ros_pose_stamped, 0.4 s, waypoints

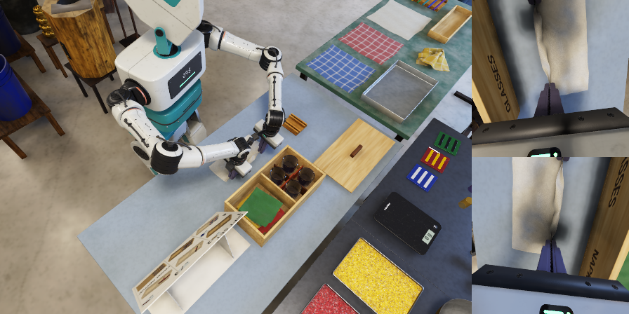R 428 -103 20, -13 3 -99, 96 -23 -13, 2. L 470 86 21, -13 3 -99, -96 23 14, 2. Base. Camera 758 -686 1211, -26 48 -84, 85 53 4
right_pose: {position: {x: 0.4279, y: -0.1034, z: 0.0204}, orientation: {x: -0.782, y: -0.620, z: 0.041, w: 0.054}}
right_gripper: {position: 0.0022}
left_pose: {position: {x: 0.4696, y: 0.0863, z: 0.0207}, orientation: {x: 0.619, y: -0.782, z: -0.054, w: 0.042}}
left_gripper: {position: 0.0023}
base: {forward: 0.0000, left: 0.0000, turn_left: 0.000}

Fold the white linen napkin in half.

right_pose: {position: {x: 0.4280, y: -0.1034, z: 0.0214}, orientation: {x: -0.782, y: -0.619, z: 0.045, w: 0.055}}
right_gripper: {position: 0.0222}
left_pose: {position: {x: 0.4696, y: 0.0862, z: 0.0208}, orientation: {x: 0.619, y: -0.782, z: -0.057, w: 0.044}}
left_gripper: {position: 0.0223}
